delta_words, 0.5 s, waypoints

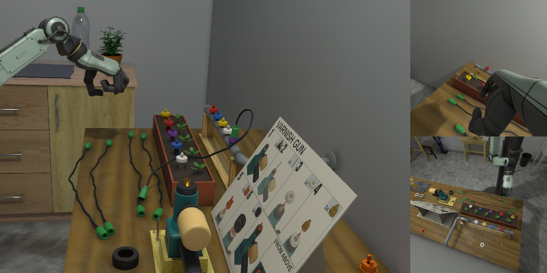R -274 394 1434, 9 97 22, 97 -13 18, 15, tips 22 32 129, 23 81 130, 8 52 89, -13 49 80. Base. Camera 564, 2 33 94, 100 -7 0

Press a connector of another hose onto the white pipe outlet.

R left 5 down 115 away 5 tipaway 14 cw 7 tipleft 9 open 1t500500500i500500500m500500499r500500500 B500500500
